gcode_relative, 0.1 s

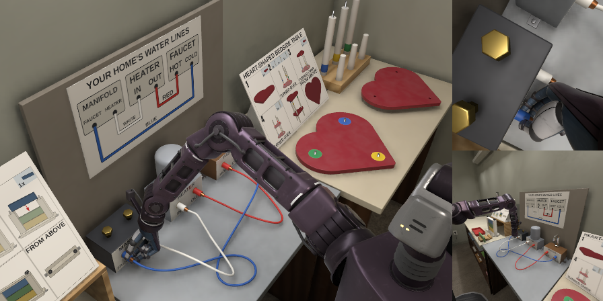R 424 -504 52, 80 18 -57, -53 -20 -82, 9, tips 11 33 103, 20 55 106, 4 53 105, -8 36 47, -19 35 42. Base. Camera 493 279 1056, -31 -70 -65, -92 40 0

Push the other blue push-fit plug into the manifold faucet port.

G91 G1 X0.0 Y0.0 Z0.0 A0.0 B0.0 C0.0 S0.0
